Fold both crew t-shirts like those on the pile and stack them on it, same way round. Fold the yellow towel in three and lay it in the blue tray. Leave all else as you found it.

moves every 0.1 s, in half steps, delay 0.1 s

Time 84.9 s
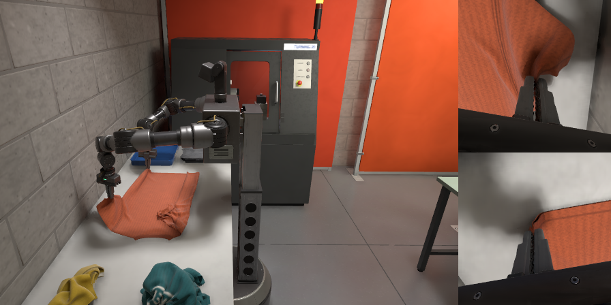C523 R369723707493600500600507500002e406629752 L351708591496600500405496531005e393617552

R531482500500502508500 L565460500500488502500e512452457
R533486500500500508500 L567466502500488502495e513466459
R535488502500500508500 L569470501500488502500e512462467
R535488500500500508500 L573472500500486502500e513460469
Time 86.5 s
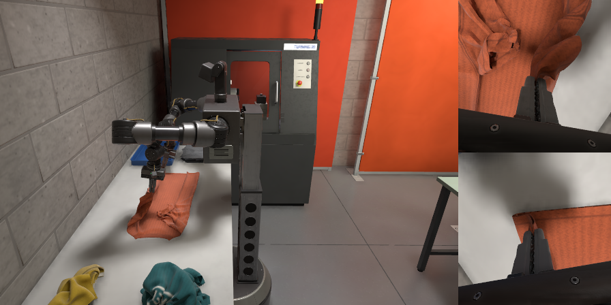C523 R395720707469595500595531500002e416632764 L405701591485599500401485498003e397603540

R526522499501500514500 L559548501501486506500e480548559
R524526500499500514500 L553554500503486507500e481540571
R520528500499500514500 L545560500503486507500e485550570
R518530501499500514500 L536566499503486507500e491566561
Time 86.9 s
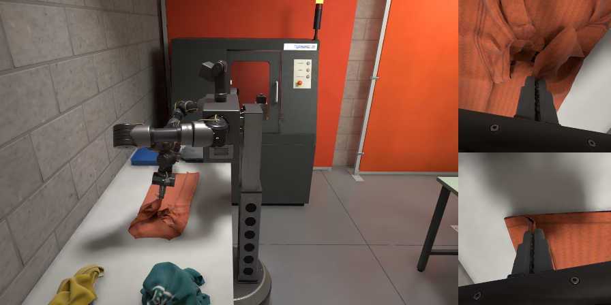C523 R400725706461592500592539500002e419637765 L416710591480598500403480489003e393611551

R512528498499500514500 L527564501503486506500
R510526498501500514500 L518562499501488506500
R506524499500500512500 L512552498501490506500
R504516501500500510500 L508540499501492506500
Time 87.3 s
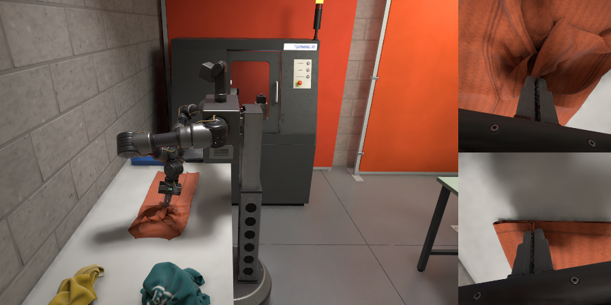C523 R402730706453588500588547500002e426645768 L421723591476597500405477481003e393624560

L502524500
R502502500
R500502498
L500500500
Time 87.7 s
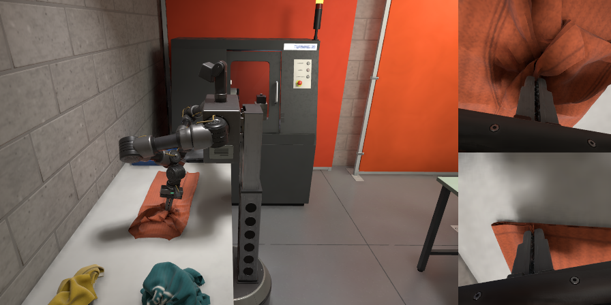C523 R402732707449586500586551500002e433649772 L422727591474597500406475478003e393631562

hold
hold
hold
R504500497499500496522 L500498500502502498521
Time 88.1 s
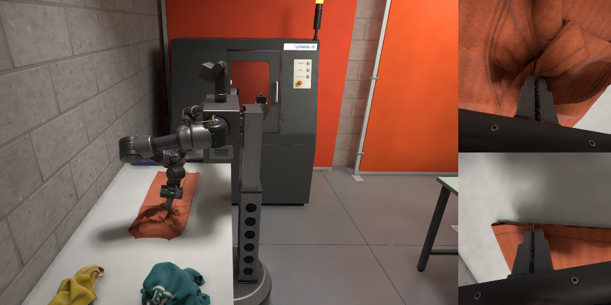C523 R402732707449586500586551500002e433649772 L422727591474597500406475478003e393631562

R506496497501500494500 L502498500502504498500
R507494495500500490500 L506496499499506496500
R507492497499500486500 L508496499499506494500
R510496500501500484500 L510496500499508494500
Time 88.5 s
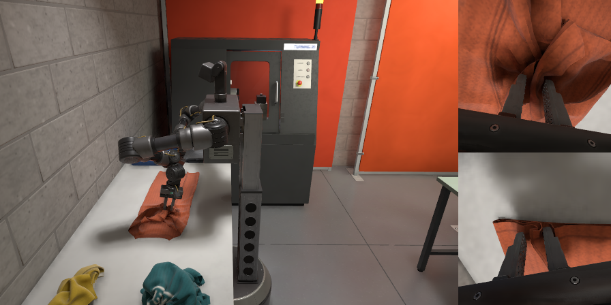C523 R403731706453588500588547500024e429647770 L422726591476597500405477481024e393630560

R511498504501500484500 L512496500499508492500
R509500502501500484500 L514498499499508492500
R506500501501500482500 L513498495499508492500
R508500499501500482500 L513498495499508492500
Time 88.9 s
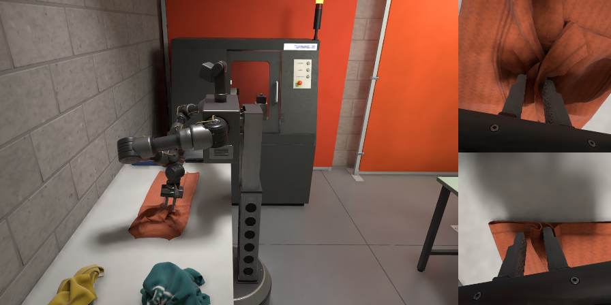C523 R405731706462593500593538500024e423644766 L425726591481598501403481486024e394630558

R508500500501500484500 L513498495499508492500
R512500500501500484500 L514498497499508492500
R514500501501500484500 L514496497498508490500
R522500500501500482500 L513494495500508490500
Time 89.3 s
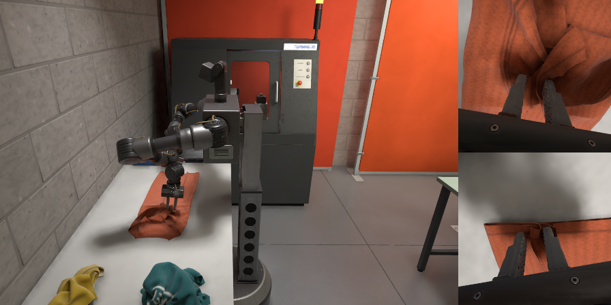C523 R407731706473596500596527500024e420642765 L427725590486599500401486491024e394630555

R529502501501500484500 L513492495500508492500
R533500500499500484500 L515490495500508492500
R535500500499500484500 L513488495499508492500
R531500502501500484500 L509486496498506490500
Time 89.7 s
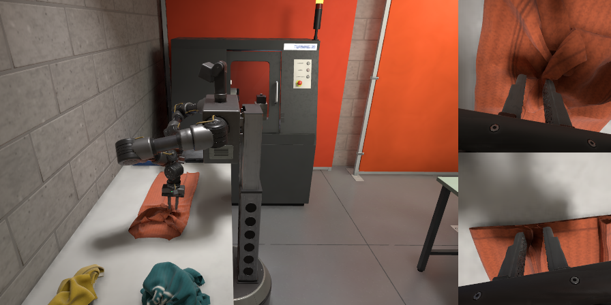C523 R412731706484599500599516500024e419641764 L430724589492600501400492496024e394628551

R524502500501500486500 L507486495499506492500
R516500499500500490500 L502486491501506494500
R512496498499500494500 L500486490501506496500
R510492498499500496500 L496484489501506496500
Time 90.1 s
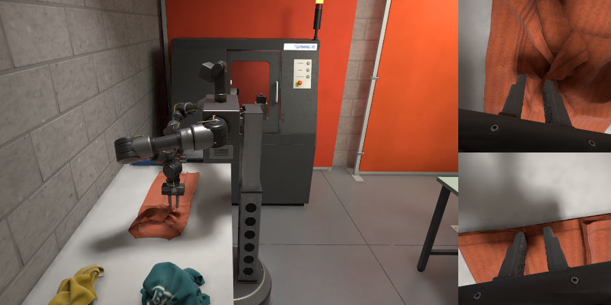C523 R417731706492600500600508500024e418640763 L431721588497600501400497501024e395626548

R510488498499500496500 L494482489499506496500
R510486498501500496500e487484494 L492480487
R509482496e482478491 L489480486499504496500
R507478497502500498500e480472490 L485480483499504496500
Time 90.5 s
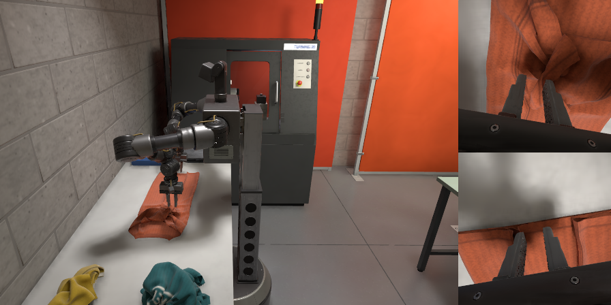C523 R419729706494600500600506500024e417639763 L429718586499600501400499504024e396622543

R507476497499500496500e484466493 L482480481501506496500
R507472495499500496500e482464493 L480478479
R507470495499500496500e484466489 L479476477500504498500
R505468495e481460485 L475474476500506498500
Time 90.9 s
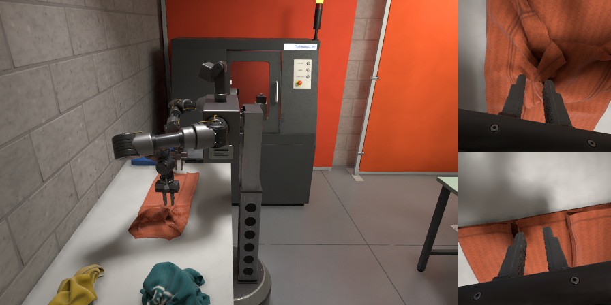C523 R420724705496600500600504500024e414633761 L426714582501600501400501507024e398617535

R503466495501500496500 L473474475499506496500
R503464495 L471474475499504496500
R505460493499500496500e488458488 L469474473499504496500
R503460493e485446486 L467472474500504498500
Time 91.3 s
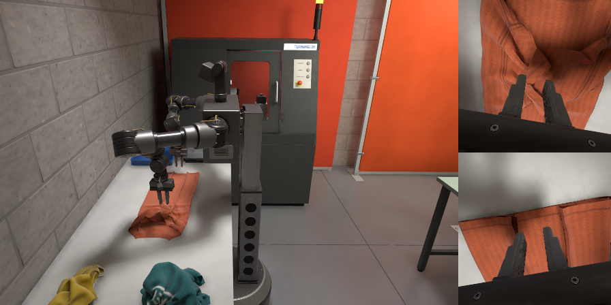C523 R421717704498600500600502500024e410626759 L421709577504600500401504511024e402611527

R503464495499500496500 L467474476502504498500
R501470496 L474478478502504498500
R501476496 L479484484
L488490490
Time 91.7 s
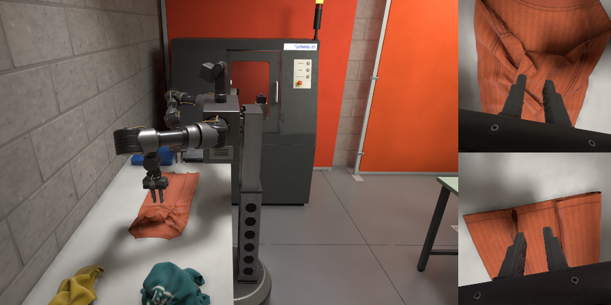C523 R421711703500600500600500500024e408617757 L415704573505600501401505513024e406605520

hold
R500500502
hold
hold
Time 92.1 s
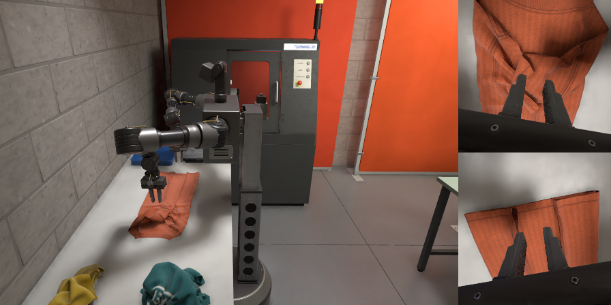C523 R421709703500600500600500500024e408616757 L414703572505600501401505513024e408604518

hold
hold
R500500498
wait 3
B501500499
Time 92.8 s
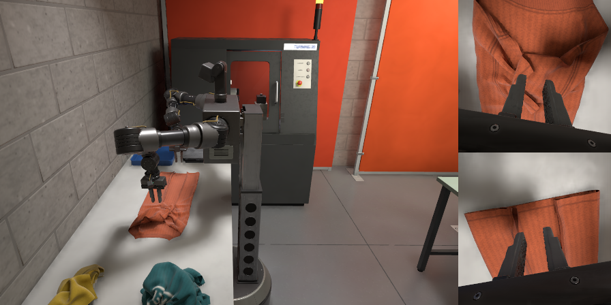C523 R421709703500600500600500500024e408616757 L414703572505600501401505513024e408604518

B499500492
B496500480
L500500502 B493500464
B491500450
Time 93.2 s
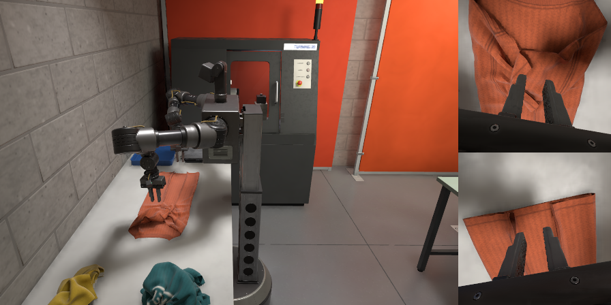C523 R424709706500600500600500496024e411616759 L412703575506600501402505517024e405604521

R503500506 L501498506498502500500 B488501439
R503500504 Le495494507 B487501430
B486501426
B486501424
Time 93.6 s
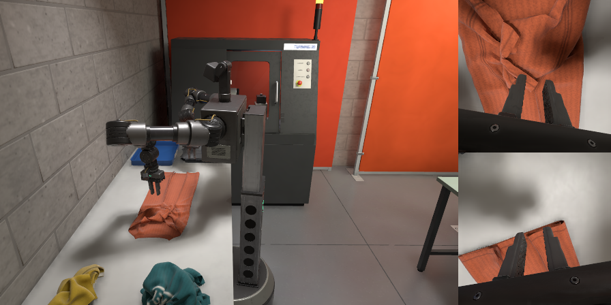C523 R443709719500600500598500478024e438616772 L408703593505600499407505535024e392604539

B485501426
B487501431
B488501440
B491501450
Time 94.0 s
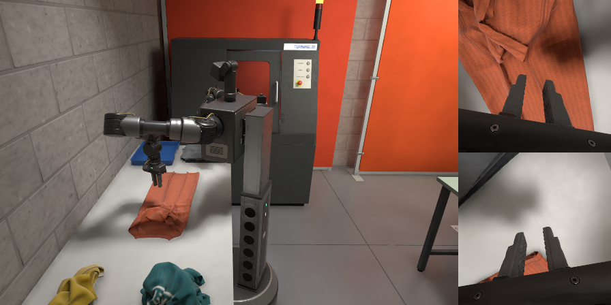C523 R468709729500600500591500458024e475616783 L407703613505600498416505554024e380604565

B493500464
B496500478
R496500499
L499500496
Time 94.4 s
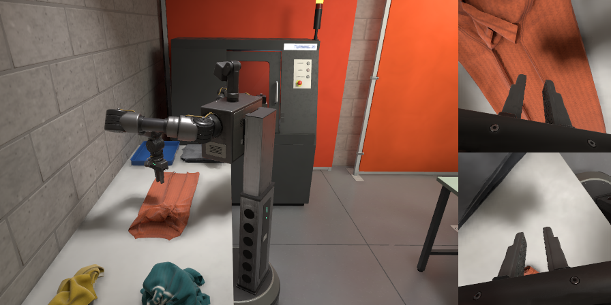C523 R480709732500600500587500450024e495616785 L408703622505600497421505562024e375604579

hold
L500500498
hold
hold
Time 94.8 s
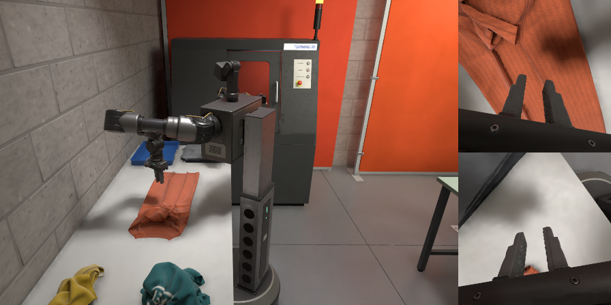C523 R479710732500600500587500450024e495616785 L408703621505600497421505562024e375604579

R495500497500492500514 L497500515500504500514
R489500494500484500500 L491500530500506500500
R482500489500474500500 L487502551500512502500
R479500486500468500500 L486502564502514502500
